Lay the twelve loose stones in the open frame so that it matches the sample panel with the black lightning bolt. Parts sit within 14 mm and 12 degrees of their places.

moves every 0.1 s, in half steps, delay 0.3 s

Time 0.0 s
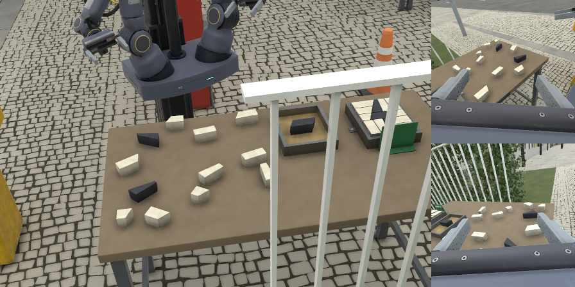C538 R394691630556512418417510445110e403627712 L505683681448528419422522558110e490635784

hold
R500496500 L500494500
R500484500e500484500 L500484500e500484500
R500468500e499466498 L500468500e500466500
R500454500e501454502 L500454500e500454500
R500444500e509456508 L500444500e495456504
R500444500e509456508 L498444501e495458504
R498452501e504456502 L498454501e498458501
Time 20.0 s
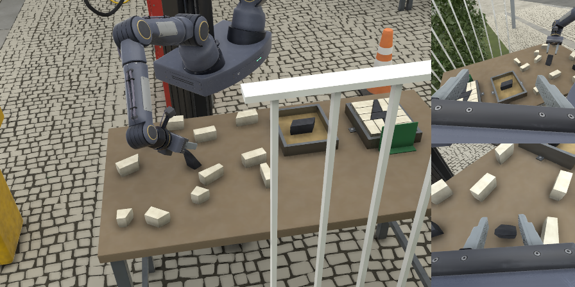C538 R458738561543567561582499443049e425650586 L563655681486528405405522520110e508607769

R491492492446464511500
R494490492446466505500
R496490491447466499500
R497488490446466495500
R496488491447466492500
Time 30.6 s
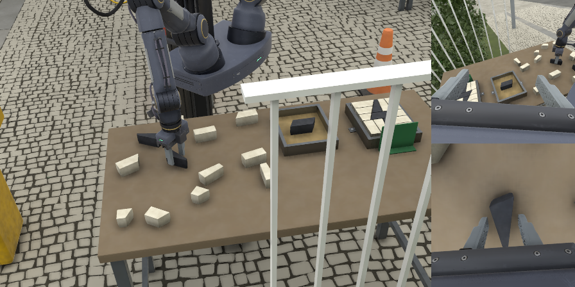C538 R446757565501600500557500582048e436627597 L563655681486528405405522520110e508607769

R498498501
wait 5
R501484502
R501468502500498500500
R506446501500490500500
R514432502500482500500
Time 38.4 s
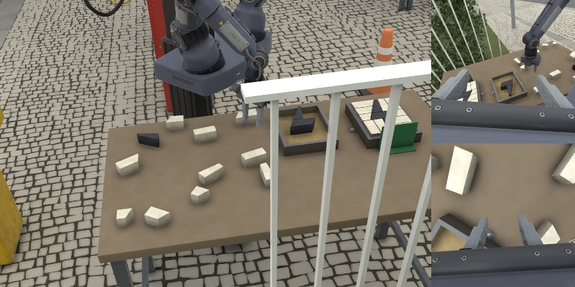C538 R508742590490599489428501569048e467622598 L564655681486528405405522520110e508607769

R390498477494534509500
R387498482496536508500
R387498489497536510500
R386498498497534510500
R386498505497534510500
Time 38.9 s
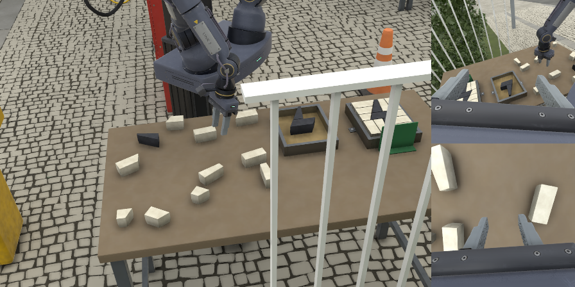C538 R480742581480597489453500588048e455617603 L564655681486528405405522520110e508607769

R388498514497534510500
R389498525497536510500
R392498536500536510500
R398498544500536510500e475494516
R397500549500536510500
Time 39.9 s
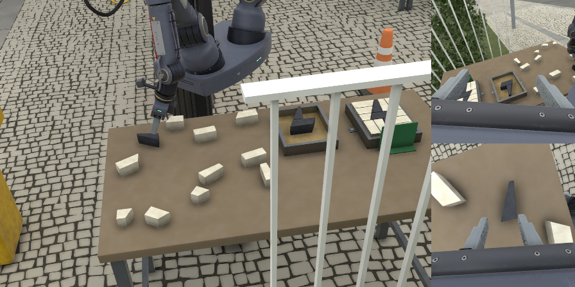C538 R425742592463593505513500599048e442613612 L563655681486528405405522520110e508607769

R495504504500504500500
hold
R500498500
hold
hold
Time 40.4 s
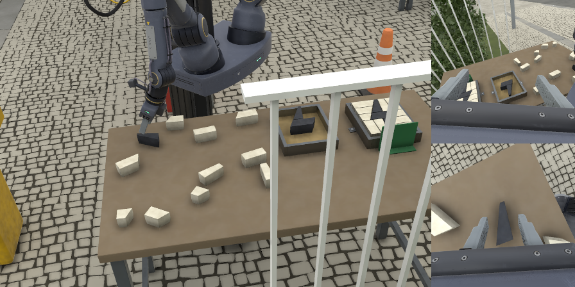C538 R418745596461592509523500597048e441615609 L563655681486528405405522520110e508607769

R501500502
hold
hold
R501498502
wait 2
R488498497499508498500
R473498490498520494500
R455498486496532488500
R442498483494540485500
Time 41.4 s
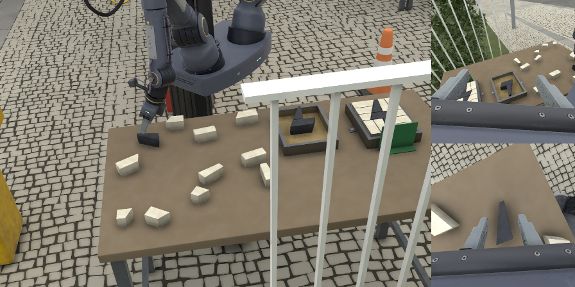C538 R418745596461592510524500597048e441615609 L563655681486528405405522520110e508607769

R432496479490548483500
R425494476487554482500
R420494473485556484500
R419496471485558484500
R420498470484556485500
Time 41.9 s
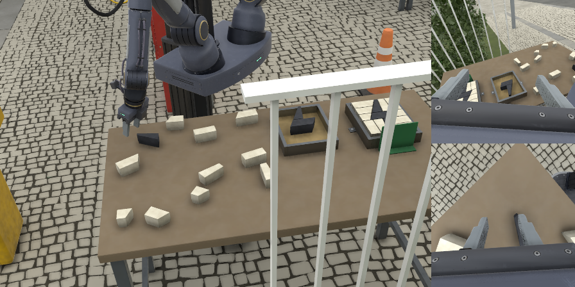C538 R404744591476596515554500584048e434616611 L563655681486528405405522520110e508607769

R423498470480556487500
R430500473480550490500
R440504477484542492500
R458510484489530496500
R474514489492522499500
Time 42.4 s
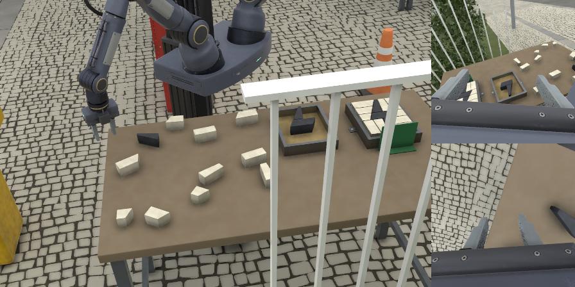C538 R383744584496600507588500547048e421622612 L563655681486528405405522520110e508607769

R489510496494512499500
hold
hold
hold
hold
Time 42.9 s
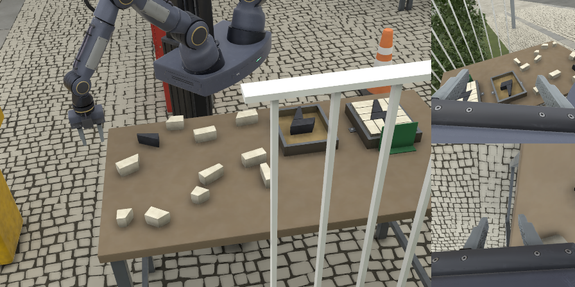C538 R375746580500600500596500527048e414628612 L563655681486528405405522520110e508607769

hold
R503496500
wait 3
R516498508504490502500
R531496515508480504500
R547494520511470504500
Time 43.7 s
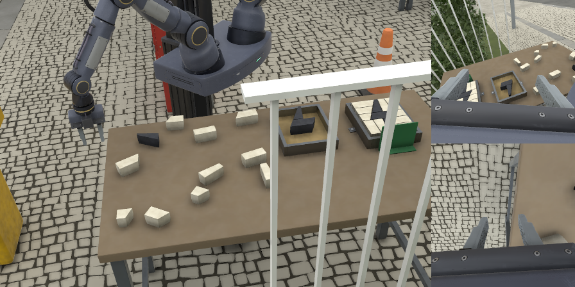C538 R375746580500600500596500528048e414627612 L563655681486528405405522520110e508607769

R561492525515462506500
R571492529517452510500
R581490532518446511500
R584490532518444514500
R584490532518442517500e551470505
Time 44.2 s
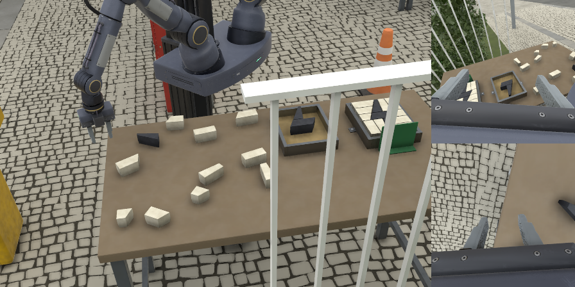C538 R384745584496600507589500546048e420624612 L563655681486528405405522520110e508607769

R583492531516442518500
R576494528513446518500
R568498524510450517500
R557502520506458515500
R542508513504468512500
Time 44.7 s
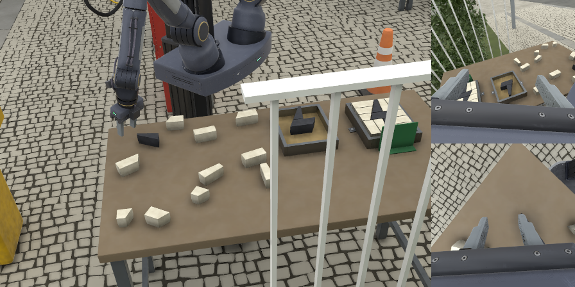C538 R405743592477596515556500583048e433616612 L563655681486528405405522520110e508607769

R524512509503480508500
R511510504502488503500
R504502502501496502500
hold
hold
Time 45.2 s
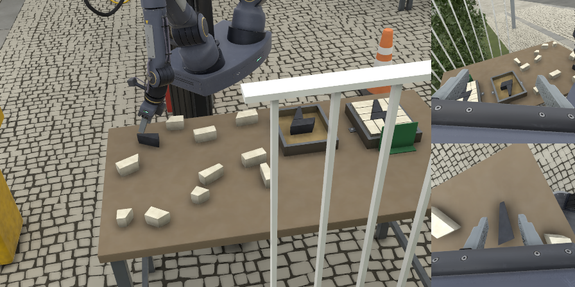C538 R418745596461592510526500597048e441615609 L564655681486528405405522520110e508607769

R498500501
hold
R498510501
R500526500
R500542500
R500546500
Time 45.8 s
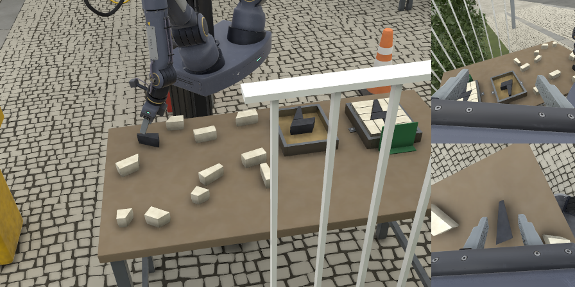C538 R418745596460591510524500597048e442615608 L563655681486528405405522520110e508607769

R500540500
R500524500
R501512502
R500504503
hold
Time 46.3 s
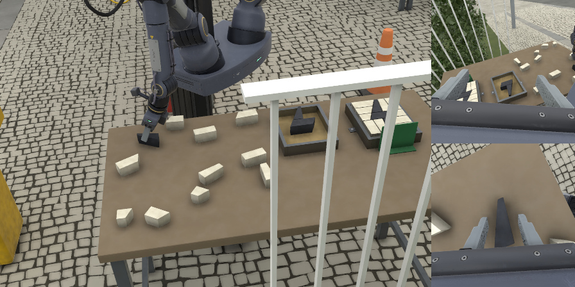C538 R418754596460591510524500597048e443623599 L563655681486528405405522520110e508607769

hold
R500498500499500498460
R500498500499500498460
R501498502500500500460
R501500502500500500460
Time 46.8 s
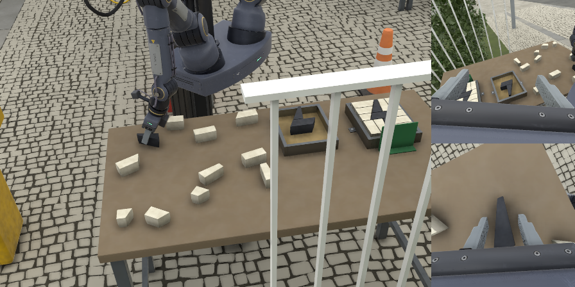C538 R418756596460591510524500597048e443625597 L563655681486528405405522520110e508607769

R501500502500500500472
hold
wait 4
R501486502
R501468502500498500500
R503446498498492501500
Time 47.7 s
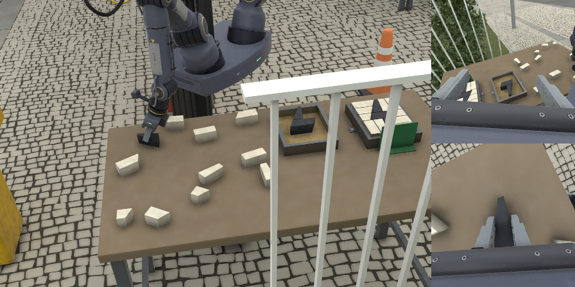C538 R418756596461591510524500597026e443625597 L563655681486528405405522520110e508607769

R512430493498484501500
R542430476500476500500
R570440460500468500500
R589462449500464500500
R599480449500462500500
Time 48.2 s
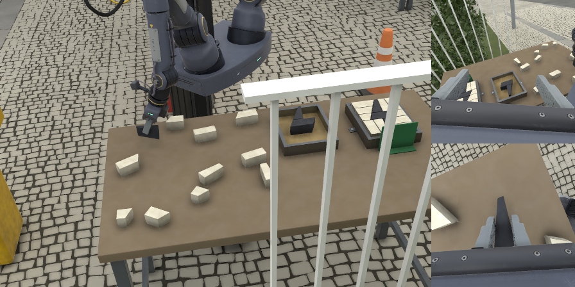C538 R420745595460591506517501599026e443616607 L563655681486528405405522520110e508607769

R605494457500464500500
R611498468500464500500
R612500479500464500500
R614498485500464500500e530516473
R617498490500462500500
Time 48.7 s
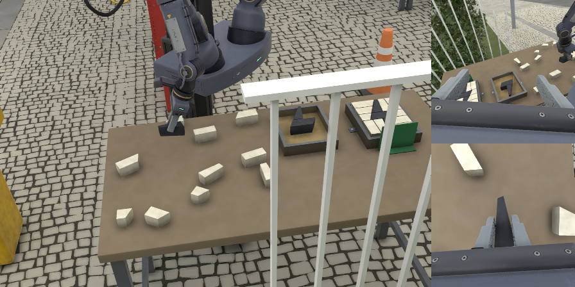C538 R444738583459591494485500599026e448612611 L563655681486528405405522520110e508607769

R612498494499464498500
R615500497499464498500
R617500500500464500500
R618498502500462500500
R614498502502464499500
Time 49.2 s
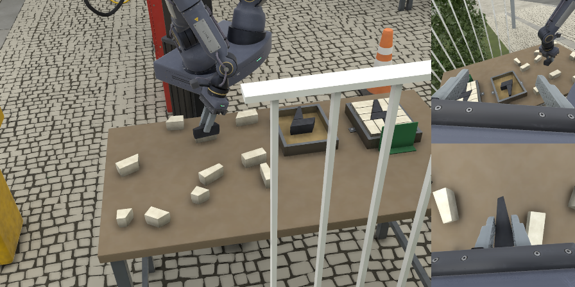C538 R473738579464591481454500589026e457616604 L564655681486528405405522520110e508607769

R615498504500464497500
R616498506499462498500
R616498506500462500500
R615498507500464500500
R616498508500464500500
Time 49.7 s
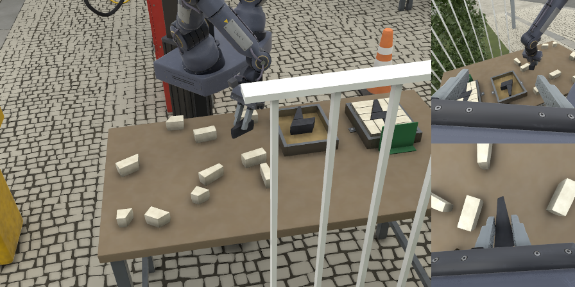C538 R504738580472591471428500569026e471622599 L564655681486528405405522520110e508607769

R614498510499464498500
R617498510499462498500e556534495
R614498510499464498500
R602500509500468500500
R584502510500474500500
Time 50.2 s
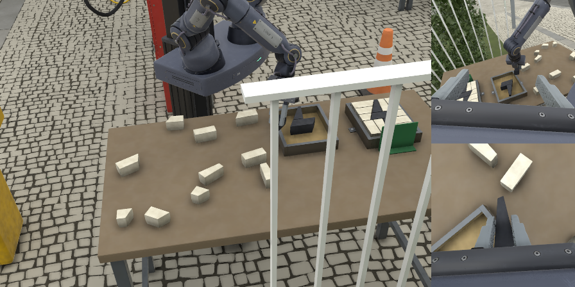C538 R534738581482591463410500543026e488629597 L564656681486528405405522520110e508607769

R559504506499480498500
R541506505500486497500
R521504502500492497500
hold
hold
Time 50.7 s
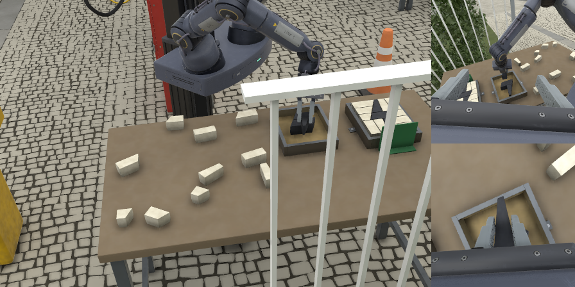C538 R556739583492591460402500520026e500636597 L564656681486528405405522520110e508607769

R497496502500500500500
R497498502
R496508501
R494520499
R494530499
R496534501
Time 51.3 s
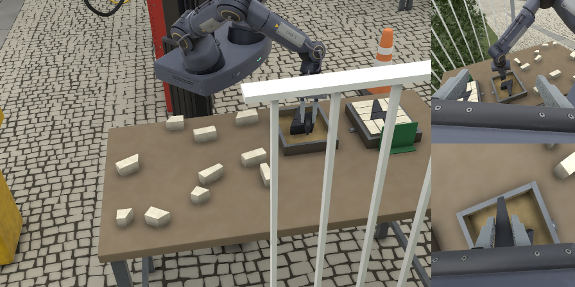C538 R558740583493591460402500517026e501637598 L564655681486528405405522520110e508607769

R498534501
R498530501
R500524503
R498516501
R498510501
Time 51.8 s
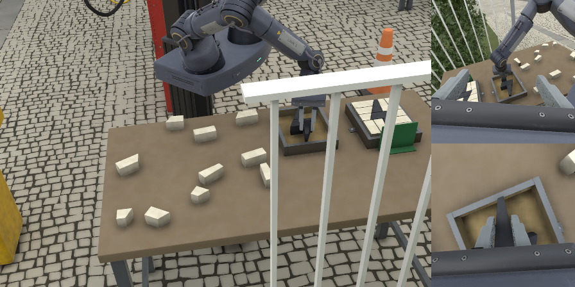C538 R557749583493591460402500518026e504641597 L564656681486528405405522520110e508607769

R498506501500500500511
hold
R498500501
hold
hold
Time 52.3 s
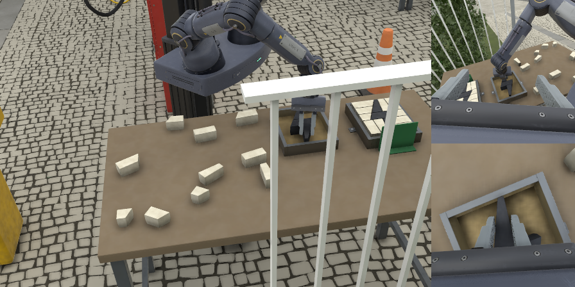C538 R557753583493591460402500518026e506644596 L564656681486528405405522520110e508607769

hold
hold
hold
R496498501
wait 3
R498474501
R493452498501504502500e477476500
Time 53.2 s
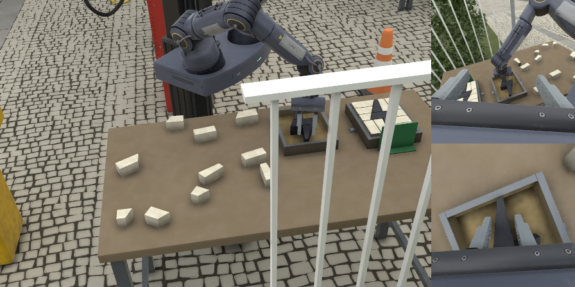C538 R557752583493591460402500518037e506644596 L564656681486528405405522520110e508607769

R471444484507518500500e454470489
R441456467515536496523e435472476
R416472450520548493500e417476469
R407488445520552490500
R403498443520554487500
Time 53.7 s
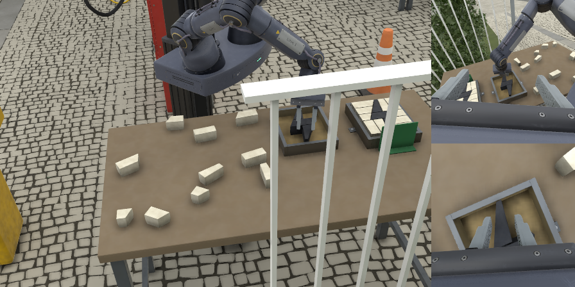C538 R555745582491592462402500522037e501640596 L564656681486528405405522520110e508607769

R404500442519554486500
R404500442519554486500
R407500442518554484500
R407498439516554481500
R407498439512554479500
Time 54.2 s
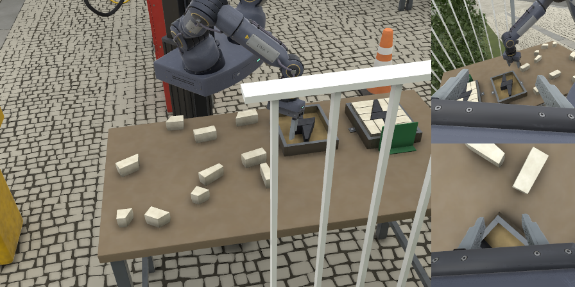C538 R532742568488598484422501563060e479635589 L564655681486528405405522520110e508607769

R409498438510552480500e412504496
R408498436509554478500
R411498437508552477500
R409498435505554476500
R412498436502552476500
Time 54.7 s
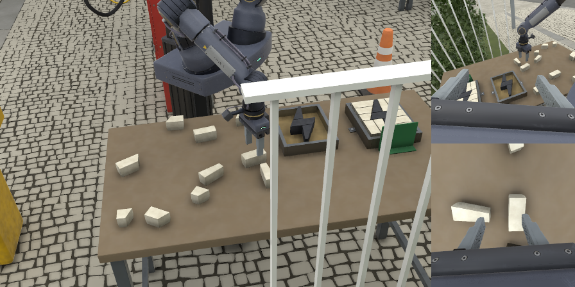C538 R509742553501600500460500591060e457634587 L564655681486528405405522520110e508607769

R412498436499552476500
R411498434498552477500
R410500432495554476500
R421502441493546480500
R433506450492540483500
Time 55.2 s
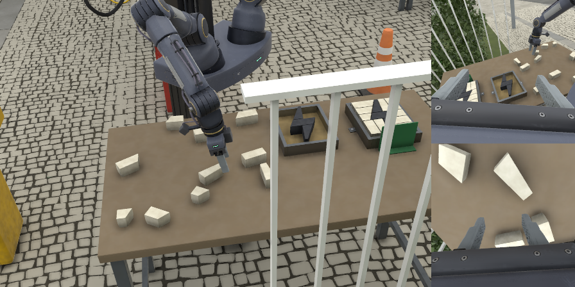C538 R486742536522597499505500600060e438637588 L564655681486528405405522520110e508607769

R457512465494528489500
R470516477497520492500
R487510490496510495500
R496502498499504498500
hold
